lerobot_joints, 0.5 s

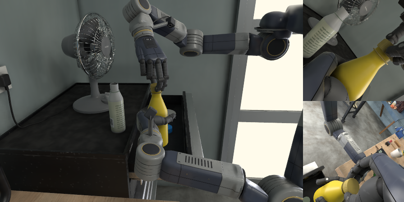R joints -2 94 -59 45 106 -99 -62, 500 83 1151, 0 0 -100, -46 89 0, 25, tips 14 25 124, 24 64 125, 7 66 125, -10 43 56, -22 42 51. L joints 35 36 -42 71 113 -81 6, 487 47 1051, -54 -84 -1, -84 54 -4, 31, tips 8 -8 123, 21 -54 119, 4 -54 116, -12 -52 117, -30 -71 111. Torso joints 601. Camera 447 680 1351, 11 -92 -38, -99 -11 -3
{"right_j1.pos": -2.1, "right_j2.pos": 93.9, "right_j3.pos": -59.5, "right_j4.pos": 45.5, "right_j5.pos": 105.9, "right_j6.pos": -99.3, "right_j7.pos": -62.0, "right_grip.pos": 26, "right_thumb_x.pos": 14.0, "right_thumb_y.pos": 25.4, "right_thumb_z.pos": 124.1, "right_index_x.pos": 23.8, "right_index_y.pos": 64.0, "right_index_z.pos": 124.7, "right_middle_x.pos": 6.8, "right_middle_y.pos": 66.4, "right_middle_z.pos": 124.9, "right_ring_x.pos": -9.8, "right_ring_y.pos": 42.6, "right_ring_z.pos": 55.7, "right_little_x.pos": -21.8, "right_little_y.pos": 41.8, "right_little_z.pos": 50.9, "left_j1.pos": 34.6, "left_j2.pos": 36.2, "left_j3.pos": -41.6, "left_j4.pos": 71.2, "left_j5.pos": 112.9, "left_j6.pos": -80.7, "left_j7.pos": 6.5, "left_grip.pos": 33, "left_thumb_x.pos": 8.0, "left_thumb_y.pos": -7.8, "left_thumb_z.pos": 123.4, "left_index_x.pos": 21.3, "left_index_y.pos": -54.1, "left_index_z.pos": 119.3, "left_middle_x.pos": 3.9, "left_middle_y.pos": -54.2, "left_middle_z.pos": 115.7, "left_ring_x.pos": -11.7, "left_ring_y.pos": -52.1, "left_ring_z.pos": 117.4, "left_little_x.pos": -29.8, "left_little_y.pos": -71.5, "left_little_z.pos": 111.5, "t1.pos": 601.0}

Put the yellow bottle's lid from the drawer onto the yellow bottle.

{"right_j1.pos": 9.2, "right_j2.pos": 92.8, "right_j3.pos": -63.9, "right_j4.pos": 70.8, "right_j5.pos": 93.9, "right_j6.pos": -80.1, "right_j7.pos": -15.8, "right_grip.pos": 10, "right_thumb_x.pos": 18.9, "right_thumb_y.pos": 58.3, "right_thumb_z.pos": 111.3, "right_index_x.pos": 21.1, "right_index_y.pos": 49.3, "right_index_z.pos": 119.4, "right_middle_x.pos": 6.0, "right_middle_y.pos": 50.4, "right_middle_z.pos": 118.1, "right_ring_x.pos": -9.9, "right_ring_y.pos": 42.8, "right_ring_z.pos": 55.4, "right_little_x.pos": -21.4, "right_little_y.pos": 41.7, "right_little_z.pos": 51.1, "left_j1.pos": 39.5, "left_j2.pos": 28.5, "left_j3.pos": -42.4, "left_j4.pos": 82.0, "left_j5.pos": 105.3, "left_j6.pos": -70.5, "left_j7.pos": 10.7, "left_grip.pos": 18, "left_thumb_x.pos": 8.8, "left_thumb_y.pos": -22.3, "left_thumb_z.pos": 123.7, "left_index_x.pos": 20.4, "left_index_y.pos": -45.6, "left_index_z.pos": 115.8, "left_middle_x.pos": 4.7, "left_middle_y.pos": -47.1, "left_middle_z.pos": 110.4, "left_ring_x.pos": -11.1, "left_ring_y.pos": -46.6, "left_ring_z.pos": 114.6, "left_little_x.pos": -28.9, "left_little_y.pos": -69.7, "left_little_z.pos": 111.6, "t1.pos": 602.5}
